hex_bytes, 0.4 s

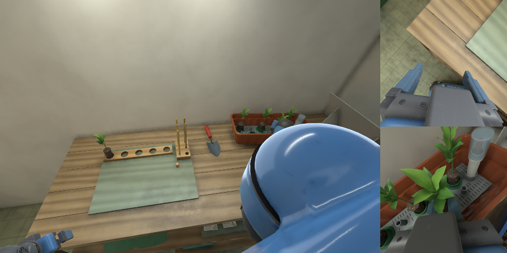R 535 681 720, 37 64 67, 85 5 -52, 22. L -446 644 122, -26 91 33, 78 0 62, 94. Base. Camera 792, 0 68 73, 100 0 0

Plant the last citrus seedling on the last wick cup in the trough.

7E378D5008147FF7ECC48800800800800800800000800800800
